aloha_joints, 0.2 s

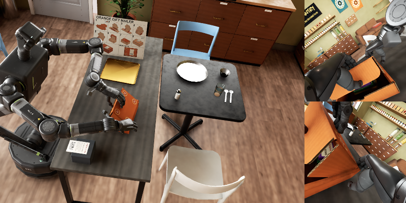R joints 92 28 -81 55 103 -44 -24, 723 -118 50, 10 20 -97, 72 66 21, 49, tips 15 15 124, 21 79 126, 4 78 125, -12 80 122, -28 81 109. L joints 107 17 -94 97 37 -74 89, 626 -27 140, 37 -9 -93, -93 2 -37, 50, tips 15 -14 125, 21 -79 126, 4 -79 125, -12 -79 122, -28 -81 109. Torso joints 173. Base. Camera 887 -1056 1385, -3 67 -74, 97 19 13
[1.863, 0.301, -1.646, 1.686, 0.651, -1.291, 1.557, 0.53, 0.015, -0.014, 0.125, 0.021, -0.079, 0.126, 0.004, -0.079, 0.125, -0.012, -0.079, 0.122, -0.028, -0.081, 0.109, 1.607, 0.483, -1.419, 0.968, 1.801, -0.774, -0.417, 0.51, 0.015, 0.015, 0.124, 0.021, 0.079, 0.126, 0.004, 0.078, 0.125, -0.012, 0.080, 0.122, -0.028, 0.081, 0.109, 0.173, 0.000, 0.000, 0.000]

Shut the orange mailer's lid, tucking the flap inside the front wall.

[1.843, 0.291, -1.643, 1.639, 0.691, -1.268, 1.521, 0.51, 0.015, -0.015, 0.125, 0.021, -0.079, 0.126, 0.004, -0.078, 0.126, -0.012, -0.079, 0.121, -0.028, -0.081, 0.109, 1.607, 0.482, -1.419, 0.966, 1.802, -0.776, -0.419, 0.51, 0.015, 0.014, 0.124, 0.021, 0.079, 0.125, 0.004, 0.079, 0.125, -0.012, 0.080, 0.122, -0.028, 0.081, 0.109, 0.172, 0.000, 0.000, 0.000]
